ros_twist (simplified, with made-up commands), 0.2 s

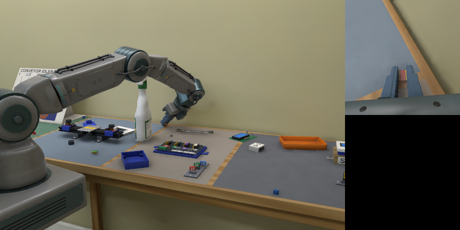R 779 47 22, 13 71 -69, 98 -17 0, 12. Base. Camera -357 -737 382, 81 53 -23, 55 -84 -1

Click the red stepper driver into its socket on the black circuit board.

twist: {linear: {x: 0.000, y: 0.000, z: 0.036}, angular: {x: 0.00, y: 0.00, z: 0.00}}
gripper: {position: 0.000}
cmd_vel: {linear: {x: 0.000, y: 0.000}, angular: {z: 0.00}}
